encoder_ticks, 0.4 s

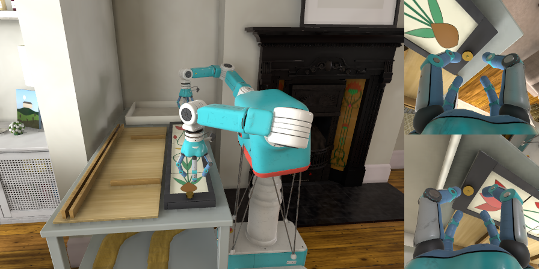R joints 113 102 -96 110 -71 89 134, 411 -447 129, 1 1 -100, 26 97 1, 49, tips 0 -32 123, 31 0 123, 0 31 123, -31 0 123. L joints 122 98 -102 121 -69 86 -139, 389 376 128, 0 0 -100, -100 3 0, 50, tips 0 32 123, 31 0 123, 0 -32 123, -31 0 123. Torso joints 237. Base. Camera 415 1133 562, -6 -93 -36, -100 7 0
3338,3211,952,3301,1243,3059,3568,49,0,-32,123,31,0,123,0,31,123,-31,0,123,3437,3168,888,3426,1267,3027,470,50,0,32,123,31,0,123,0,-32,123,-31,0,123,237,0,0,2048

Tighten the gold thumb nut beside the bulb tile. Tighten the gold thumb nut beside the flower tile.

3371,3233,998,3299,1272,3136,3418,50,0,-32,123,31,0,123,0,31,123,-32,0,123,3485,3191,920,3424,1309,3099,627,50,0,32,123,31,0,123,0,-33,122,-31,0,123,237,0,0,2048
